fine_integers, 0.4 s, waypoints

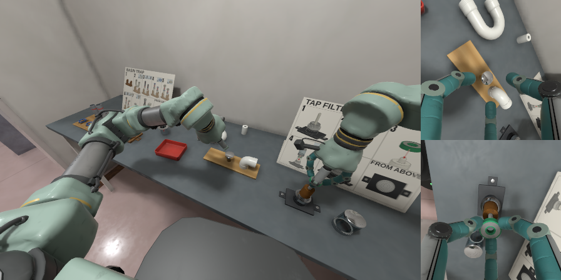R 429 -225 137, 0 0 -100, 82 -58 0, 27, tips 0 -22 146, 17 10 146, -19 12 146. L 510 98 168, 60 -15 -79, 76 -20 61, 51, tips 0 33 147, 29 -17 146, -29 -17 146. Base. Head 15 40. Camera 108 21 502, 74 20 -65, 26 -97 0
42901,-22501,13711,27871,14404,25,2710,0,-2160,14620,1749,1050,14603,-1941,1168,14577,50956,9812,16833,20278,15767,5471,5131,0,3346,14674,2934,-1663,14638,-2912,-1712,14637,0,0,0,2603,6970

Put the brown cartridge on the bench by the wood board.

44319,-27042,16398,27459,12252,1498,1253,0,-1384,14343,822,497,14168,-1126,656,14192,49565,3622,16869,21703,13964,4619,5154,0,3368,14680,2970,-1673,14646,-2990,-1656,14646,25,6,2,2508,6986
